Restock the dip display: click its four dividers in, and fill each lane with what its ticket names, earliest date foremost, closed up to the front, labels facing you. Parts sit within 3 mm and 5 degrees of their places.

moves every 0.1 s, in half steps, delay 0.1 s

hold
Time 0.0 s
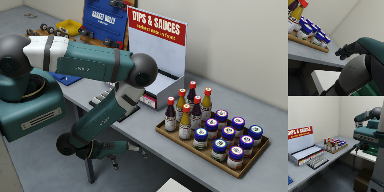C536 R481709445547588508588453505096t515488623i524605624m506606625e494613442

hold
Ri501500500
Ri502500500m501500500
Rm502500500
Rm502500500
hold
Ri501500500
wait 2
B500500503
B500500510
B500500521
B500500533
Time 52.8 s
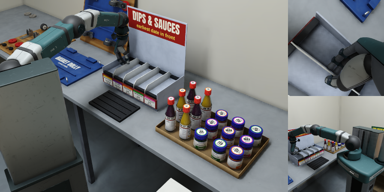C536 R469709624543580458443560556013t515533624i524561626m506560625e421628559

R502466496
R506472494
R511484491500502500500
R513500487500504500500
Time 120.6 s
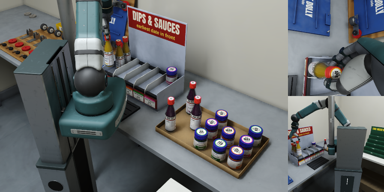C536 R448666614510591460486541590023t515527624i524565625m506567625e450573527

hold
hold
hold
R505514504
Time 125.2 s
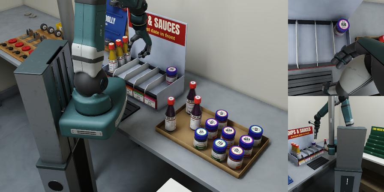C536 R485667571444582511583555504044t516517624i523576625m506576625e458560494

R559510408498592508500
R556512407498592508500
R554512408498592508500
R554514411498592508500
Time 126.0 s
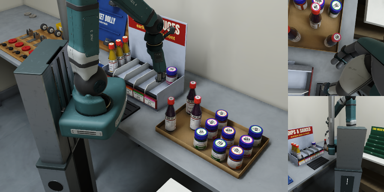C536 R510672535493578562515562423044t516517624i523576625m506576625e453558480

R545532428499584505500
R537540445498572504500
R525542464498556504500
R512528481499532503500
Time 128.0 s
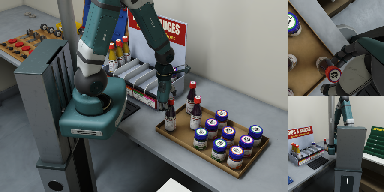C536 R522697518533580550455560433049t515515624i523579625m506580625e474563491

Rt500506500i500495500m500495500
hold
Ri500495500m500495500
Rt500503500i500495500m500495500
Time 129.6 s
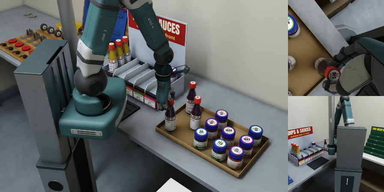C536 R521697516534580550455560434030t516523624i524567625m507569625e473562490

R491496485500504500500t500512498i499494499m500494499
R491492489t501512497m500493498
R493484492500502500500t501513497i499491498m500492497
R497474495t501513497i499490497m499491497
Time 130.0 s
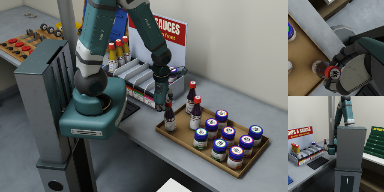C536 R519696514535580549454560435026t516527623i523568625m507568625e471561488

R499466498500498500500i499489497m499491497
R499442503501482497500
R497422511502462496500
R491414531501438495500
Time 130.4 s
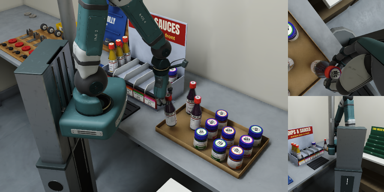C536 R519686514531580552460561431025t516527623i524566625m506567625e463559484

R485418552501420495500
R483432569501412495500
R480446578501412495500
R475456583500410493500
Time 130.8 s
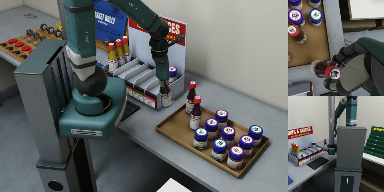C536 R514670526499579562506562422025t516527623i524566625m506567625e450558478

R475462586500410493500
R473470591500410493500
R471474595500410493500
R470478598500410493500
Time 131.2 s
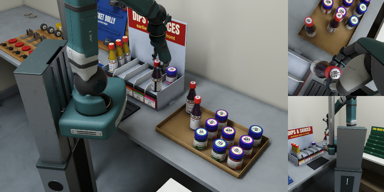C536 R508663544464579549556560443025t516527623i524566625m506567625e451558479

R469480599501410490500
R467484600501412490500
R464486602501412490500
R462488603501412490500
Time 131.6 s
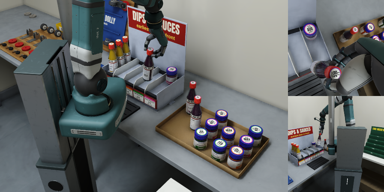C536 R500659563446582518582556491025t516527623i524566625m506567625e457559488

R460492604501412490500
R458496605502412487500
R457498606502412487500
R454500605502412487500
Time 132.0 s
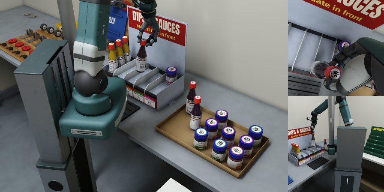C536 R493658583453586483574550545025t516527623i524566625m506567625e462562501

R453504604502412487500
R452510602503414486500
R453514596503418486500
R457520587503424486500
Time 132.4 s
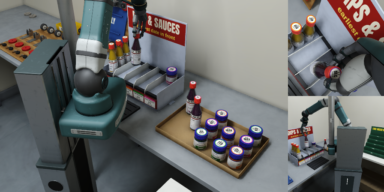C536 R485659604480590461536544582024t516527623i524566625m506566625e463569517

R461524575502432487500
R470526558503446489500
R478524541502460492500
R487516522501474495500
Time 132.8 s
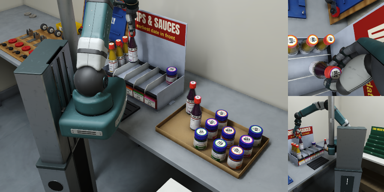C536 R479664618507591459498542591024t516527623i524566625m506566625e461577530

R492510510502486496500
hold
R498500501
R500498500500500500500
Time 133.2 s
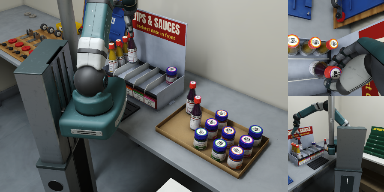C536 R478666620513591460490541591024t516527623i524566625m506566625e461579533

hold
R500500500
R504512502500502500500
R509526506498502501500
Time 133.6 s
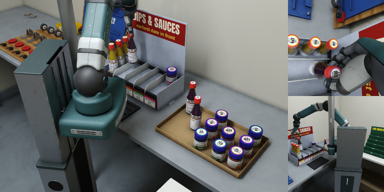C536 R478667621513591460490541591024t516527623i524566625m506566625e461579533

R516536514498502501500
R519538516498502501500
R516534514498502501500
R512528512500502500500
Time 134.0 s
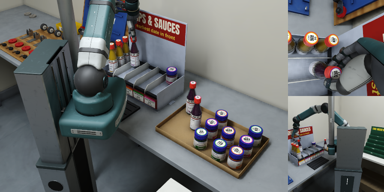C536 R481675623512590458492543590024t516527623i524566625m506566625e462584538

R506522506
R504514502
R502510499
R500506500
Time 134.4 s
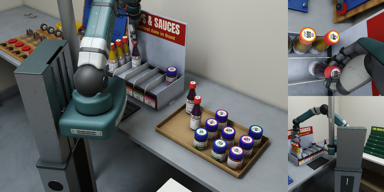C536 R482680625512590458492543590024t516527623i524566625m506566625e464587540

hold
R500498500
hold
Ri498490497m501494498
R500500500t501509498i498493498m501496499
Rt500503499i500498499m500498499
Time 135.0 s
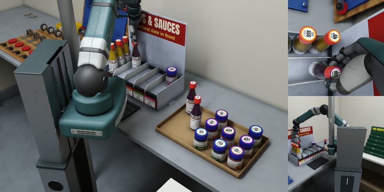C536 R482680625512590458492543590024t516527624i524565625m506566625e464588541

Rt500499500i500501500m499501500
Rt500497500i500503500m499503500
Rt500495500i500505500m500505500
Rt500492500i500510500m500508500
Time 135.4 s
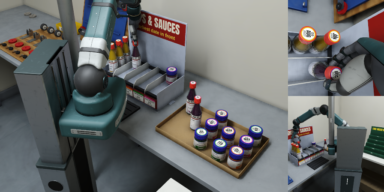C536 R482681625512590458492543590029t515524624i524568625m506568625e464588541

Rt500493500i500507500
Rm501504500
Rt500499501
R500496500
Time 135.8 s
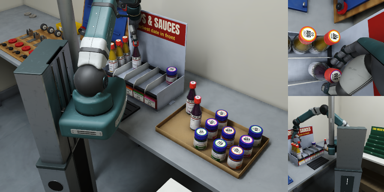C536 R482681625512590458492543590044t515517624i524576625m506576625e464588541

R500492500
R499488503t500501500
R499482503
R500472500
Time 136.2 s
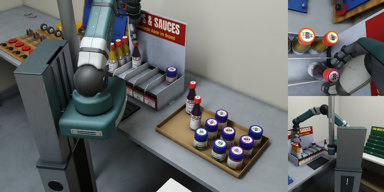C536 R482679626512590458492543590043t515518624i524576625m507576625e464588541

R500462500
R499450503
R501444497
R509456464496492498500
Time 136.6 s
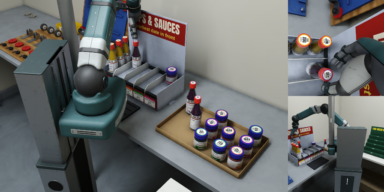C536 R482670626512590458492543590043t515518624i524576625m507576625e463586539

R521476426493482497500
R534492398492476495500
R542500388491476496500
R551504387491476496500
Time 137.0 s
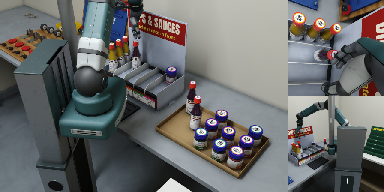C536 R488665609520588457482546587043t515518624i524576625m507576625e463577529

R557506390491478496500
R566508392489480497500
R573508397490482499500
R578510401490484499500
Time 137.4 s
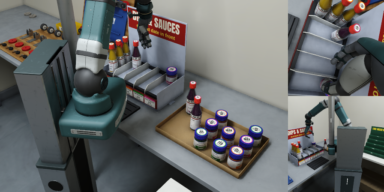C536 R501666586529585455470552580043t515518624i524576625m507576625e465569516

R583512405491486501500
R589516411491488501500
R596518416492490502500
R600520423492490502500
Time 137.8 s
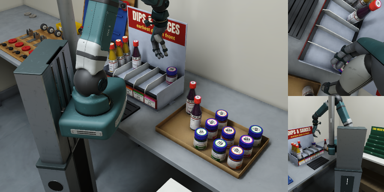C536 R518669567534582453463557573043t515518624i524576625m507576625e470566509

R602524429492488502500
R601532439493488504500
R595540449495488503500
R577546465497486502500
